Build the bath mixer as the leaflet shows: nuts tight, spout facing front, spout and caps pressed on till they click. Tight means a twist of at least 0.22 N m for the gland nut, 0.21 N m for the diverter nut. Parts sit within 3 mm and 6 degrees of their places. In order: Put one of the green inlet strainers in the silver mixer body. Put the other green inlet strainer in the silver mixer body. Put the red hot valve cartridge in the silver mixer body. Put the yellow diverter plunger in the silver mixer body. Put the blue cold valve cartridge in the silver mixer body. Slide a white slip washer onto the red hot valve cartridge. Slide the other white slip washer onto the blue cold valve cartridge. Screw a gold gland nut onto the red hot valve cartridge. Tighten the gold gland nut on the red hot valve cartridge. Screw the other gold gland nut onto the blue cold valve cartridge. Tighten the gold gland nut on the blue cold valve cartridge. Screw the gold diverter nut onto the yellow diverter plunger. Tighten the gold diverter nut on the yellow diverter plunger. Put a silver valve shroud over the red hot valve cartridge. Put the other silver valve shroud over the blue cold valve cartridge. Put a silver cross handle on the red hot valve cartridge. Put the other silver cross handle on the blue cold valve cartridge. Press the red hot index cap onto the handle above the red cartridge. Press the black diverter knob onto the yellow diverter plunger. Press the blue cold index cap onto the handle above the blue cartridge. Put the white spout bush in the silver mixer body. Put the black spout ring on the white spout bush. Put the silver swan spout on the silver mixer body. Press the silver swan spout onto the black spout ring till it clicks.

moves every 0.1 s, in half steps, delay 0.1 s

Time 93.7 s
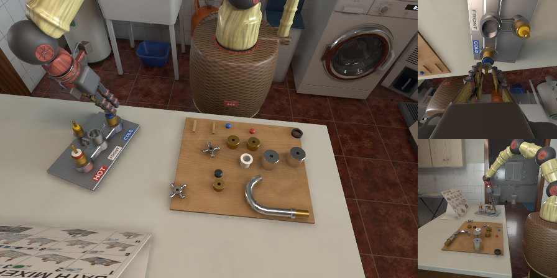C553 R433641383519593531404511526023e482520425

hold
hold
hold
hold
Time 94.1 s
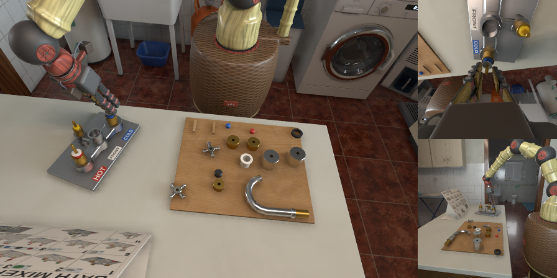C553 R434641383518593532404510526027e482519425

hold
hold
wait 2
R498482496
R500466491
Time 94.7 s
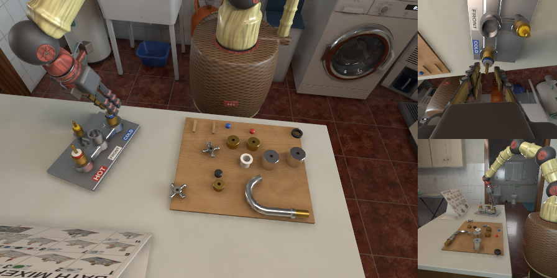C553 R434641383518593532404510526034e482519425

R514452483
R532450483497498499517
R551466485493482499500
R568488490488466500500
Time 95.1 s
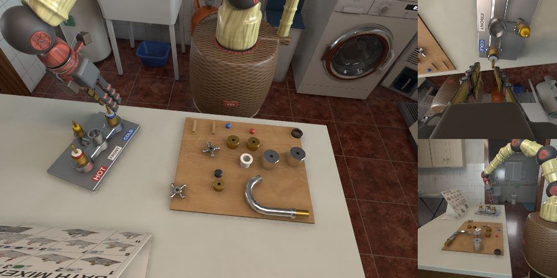C553 R437632379518594530404511524034e485516426

R591506491487460501500
R610512492486460499500
R621516493487458498500
R629518493486456499500
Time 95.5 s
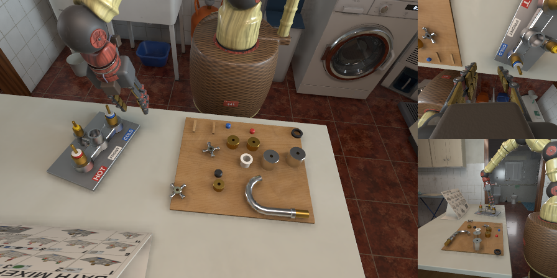C553 R458634377509596525401511493051e499508430

R632520491485456497500
R632518491485454497500
R632520491485454497500
R635520492484456495500
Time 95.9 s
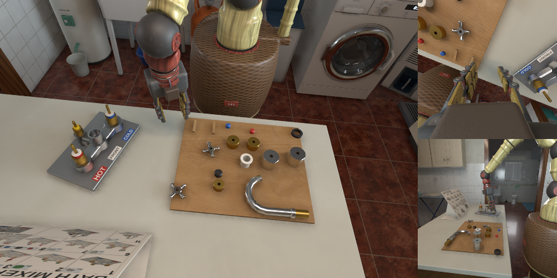C553 R487639375502599517409509459051e514502435

R634518490484456495500
R629518490485456497500
R616516491486460496500
R599516493488466495500
